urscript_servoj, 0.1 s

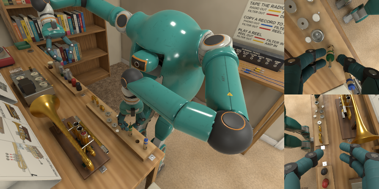R joints 40 103 -21 115 134 -71 32, 366 -290 1071, 5 56 -82, 100 -10 0, 30, tips 0 -24 146, 12 23 147, -12 23 147. L joints 79 51 -72 130 -101 88 -120, 312 99 888, 0 -1 -100, -81 58 0, 21, tips 0 20 146, 12 -18 147, -12 -18 146. Torso joints 475. Base. Camera 599 397 1397, -58 -51 -63, -69 72 6
servoj([0.6934, 1.8039, -0.3698, 2.0041, 2.3414, -1.2408, 0.5556]) # right
rq_move(195) # right
set_thumb([0.000, -0.024, 0.146]) # right
set_index([0.012, 0.023, 0.147]) # right
set_middle([-0.012, 0.023, 0.147]) # right
servoj([1.3759, 0.8840, -1.2567, 2.2706, -1.7662, 1.5432, -2.0975]) # left
rq_move(214) # left
set_thumb([0.000, 0.020, 0.146]) # left
set_index([0.012, -0.018, 0.147]) # left
set_middle([-0.012, -0.018, 0.146]) # left
set_torso([0.475])
set_base([0.000, 0.000, 0.0000])

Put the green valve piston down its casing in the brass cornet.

servoj([1.3760, 0.8851, -1.2559, 2.2722, -1.7667, 1.5430, -2.0973]) # left
rq_move(216) # left
set_thumb([0.000, 0.017, 0.146]) # left
set_index([0.012, -0.016, 0.147]) # left
set_middle([-0.012, -0.016, 0.146]) # left
